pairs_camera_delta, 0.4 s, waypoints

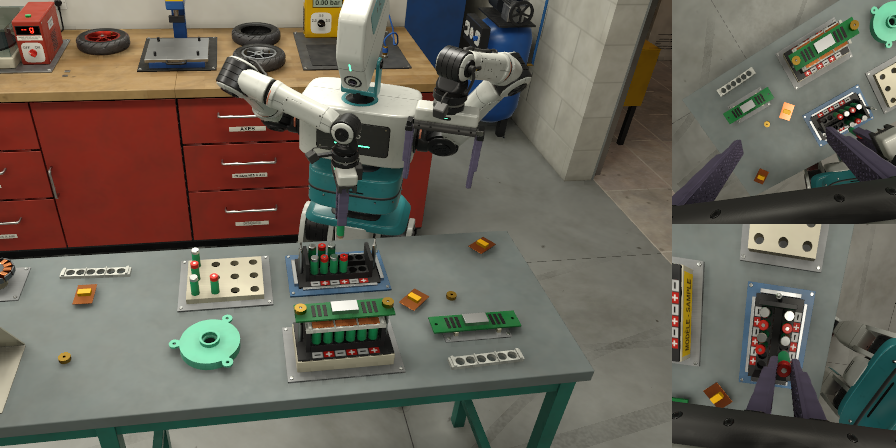R 13 -16 1614, -4 81 59, -14 -58 80, 20. L 224 -105 1364, -4 81 58, -97 -17 17, 128. Base. Camera 1094, 4 -81 -58

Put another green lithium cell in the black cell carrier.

R: position x=+1 y=+51 z=+38 rotation rx=-0.2 ry=-0.3 rz=-1.0 grip=-8 | L: position x=-2 y=+0 z=-1 | base forward=+0 left=+0 turn_left=+0.0
